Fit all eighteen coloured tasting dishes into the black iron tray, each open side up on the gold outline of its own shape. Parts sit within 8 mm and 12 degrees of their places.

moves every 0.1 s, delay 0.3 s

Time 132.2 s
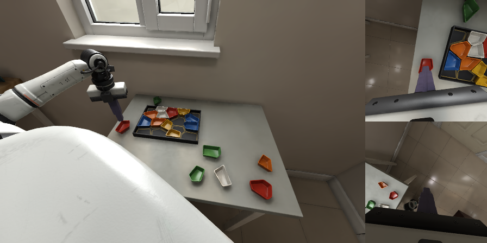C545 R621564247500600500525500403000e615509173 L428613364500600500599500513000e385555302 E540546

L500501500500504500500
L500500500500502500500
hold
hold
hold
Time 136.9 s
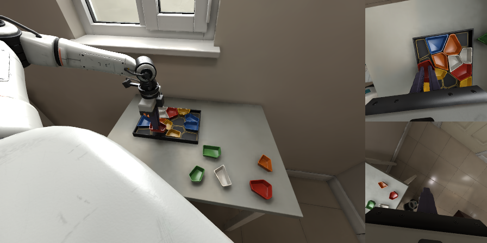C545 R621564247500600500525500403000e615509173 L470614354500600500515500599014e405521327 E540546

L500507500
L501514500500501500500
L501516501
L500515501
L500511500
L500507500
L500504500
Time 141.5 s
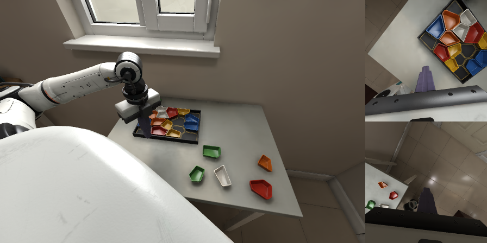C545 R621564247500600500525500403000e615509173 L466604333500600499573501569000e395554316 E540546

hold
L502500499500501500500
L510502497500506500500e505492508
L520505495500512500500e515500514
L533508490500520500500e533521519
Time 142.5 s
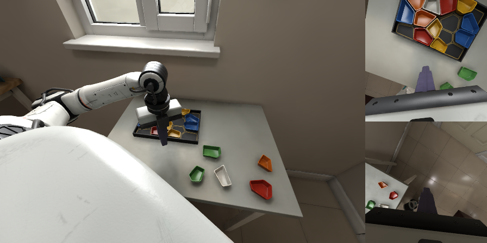C545 R621564247500600500525500403000e615509173 L485608326499600500594501533000e411563325 E540546

L537511465500530499500e545492513
L527508470499523500500e536492509
L517506479499515500500e525494505
L509504488499508499500e511495503
L504501494499504499500e504495502
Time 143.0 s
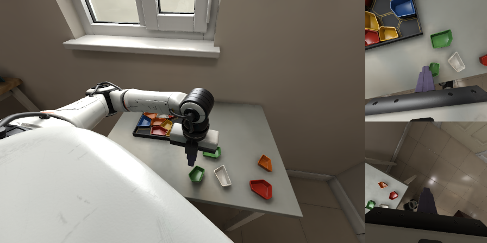C545 R621564247500600500525500403000e615509173 L509615309499600501596501471000e439564336 E540546

L502500498e501494502
hold
hold
hold
L500507500500501500500
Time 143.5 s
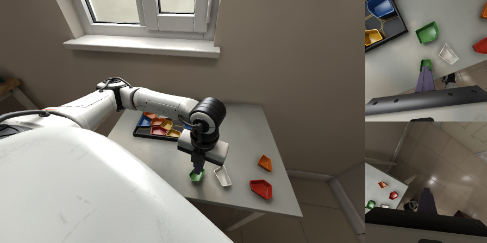C545 R621564247500600500525500403000e615509173 L513616304500600500592500460000e447561338 E540546

L501513500
L501515500
L500514500
L500511500
L500508500
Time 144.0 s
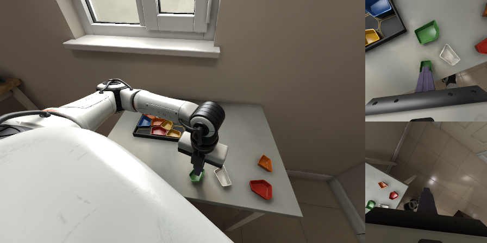C545 R621564247500600500525500403000e615509173 L513620304500600500591500459000e447561338 E540546

hold
L500501500
hold
hold
L500500500500500500510
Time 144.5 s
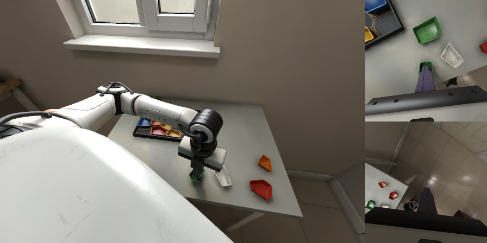C545 R621564247500600500525500403000e615509173 L513624304500600500591500459000e446564337 E540546

hold
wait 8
L500486500
L499474501500499500500
L497478507500494500500
L495488515500486500500
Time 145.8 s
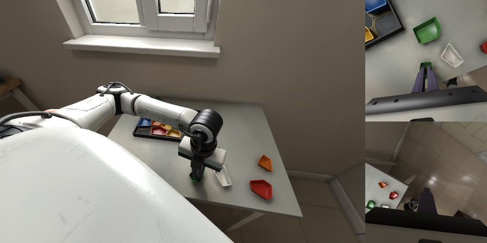C545 R621564247500600500525500403000e615509173 L513624304500600500591500459008e446564337 E540546

L492493525500477500500
L490494532500469500500
L488496537500464500500
L487497540500462500500
L486498541500461500500
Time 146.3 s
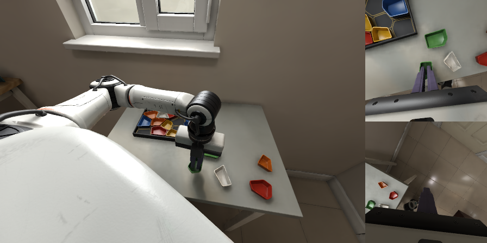C545 R621564247500600500525500403000e615509173 L511615311500600500598500479008e442559338 E540546

L486499541500461500500
L486500542500461500500
L486500542501460500500
L487500541501460500500
L487501540500462500500
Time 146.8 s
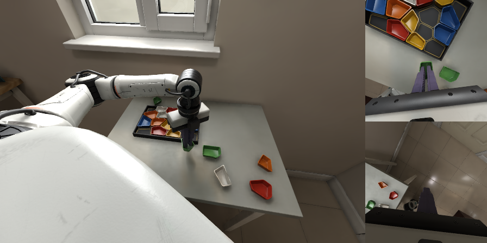C545 R621564247500600500525500403000e615509173 L503613332500600499587500550008e429555337 E540546

L488502535500467500500
L491502528501474501500
L494502518501482501500
L497502510501490500500
L498501505501496500500
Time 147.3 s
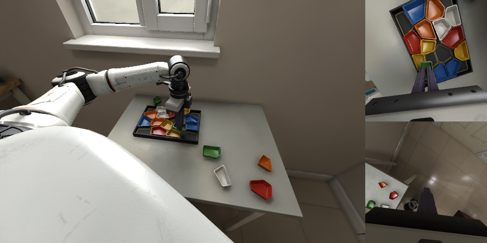C545 R621564247500600500525500403000e615509173 L496614354500600499531501595008e423553335 E540546

hold
L500500500500500500500
hold
hold
L500507500500501500500
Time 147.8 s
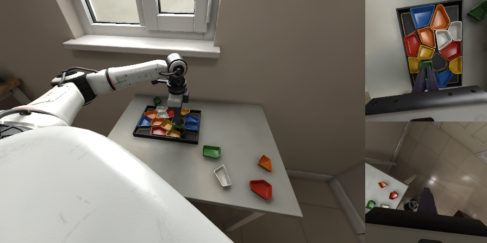C545 R621564247500600500525500403000e615509173 L494614360500600500512500599008e423553335 E540546

L499514500500502500500
L499516500500502500500
L500515500
L500512499
L500508500
L500504500
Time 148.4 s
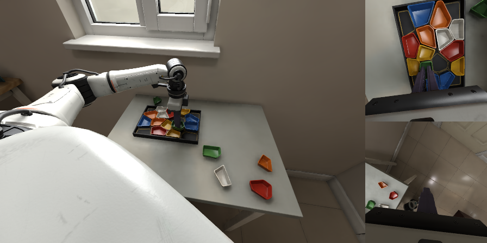C545 R621564247500600500525500403000e615509173 L493619360500600500514500599008e423554335 E540546

hold
hold
L500502500500500500495
hold
hold
hold
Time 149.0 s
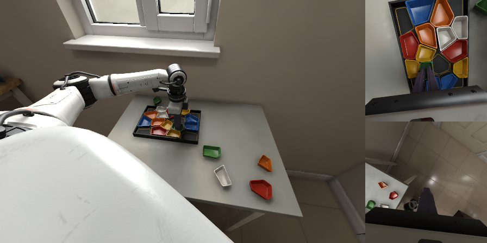C545 R621564247500600500525500403000e615509173 L493623360500600500514500599008e423556335 E540546

hold
hold
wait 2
L500487500
L502476499
L509478495500497500500
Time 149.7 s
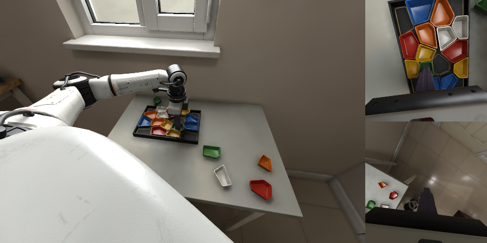C545 R621564247500600500525500403000e615509173 L493623360500600500514500599000e423556335 E540546

L519487490500494500500
L532493483500490500500
L542495478500487500500
L548496474500485500500
L552497472500483500500
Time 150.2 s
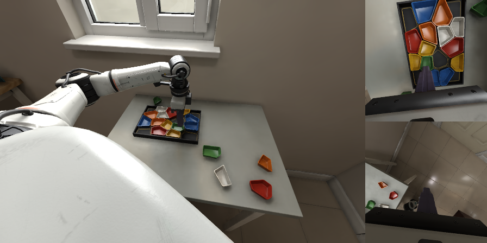C545 R621564247500600500525500403000e615509173 L498615358500600500510500600000e426554336 E540546

L554499472500483500500
L554499472500483500500
L553500472500483500500
L554501471500483499500e550493493
L554502472500483499500e550489490
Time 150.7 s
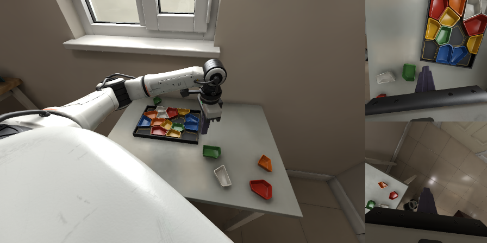C545 R621564247500600500525500403000e615509173 L525613344500600500481500598000e451560339 E540546

L553501473500482499500
L553502471500483499500
L552503472501484499500
L546504476501485499500
L537504481500488499500
